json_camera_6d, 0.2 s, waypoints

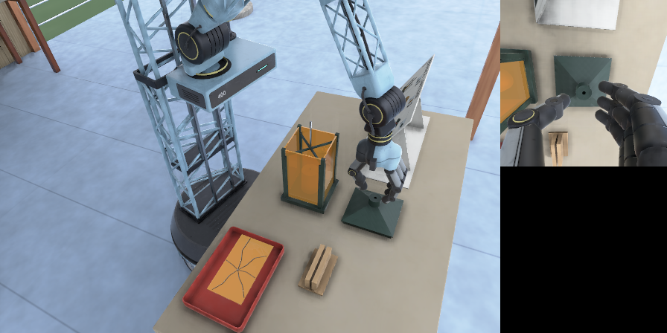R 365 59 1069, 17 74 65, 87 20 -45, 48, tips 0 -36 176, 30 34 178, 0 35 178, -30 34 178. Camera 927, -10 -73 -68
{"arm": {"position": [0.365, 0.059, 1.069], "rotation": [0.468, -0.639, 0.610, 0.868, 0.202, -0.454], "gripper": 0.048, "thumb": [0.000, -0.036, 0.176], "index": [0.030, 0.034, 0.178], "middle": [0.000, 0.035, 0.178], "ring": [-0.030, 0.034, 0.178]}}

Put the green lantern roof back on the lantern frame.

{"arm": {"position": [0.368, 0.085, 1.093], "rotation": [0.468, -0.639, 0.610, 0.868, 0.202, -0.454], "gripper": 0.048, "thumb": [0.000, -0.036, 0.176], "index": [0.030, 0.034, 0.178], "middle": [0.000, 0.036, 0.178], "ring": [-0.030, 0.034, 0.178]}}
